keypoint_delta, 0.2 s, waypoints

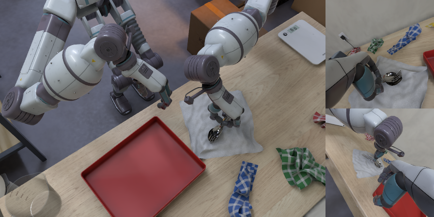R -33 810 516, 0 100 0, 87 0 -49, 49, tips 21 23 153, 30 93 155, 6 93 154. L 212 898 462, 0 100 0, -91 0 42, 0, tips 24 -48 133, 28 -65 135, 9 -55 82. Base. Camera 1790, 0 87 50, 100 0 0

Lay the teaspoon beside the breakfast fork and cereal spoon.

R500500500496500503503500497t500500500i500500501m500500500 L500516499500500500500500500t501497499i500502499m500500500 B500500500
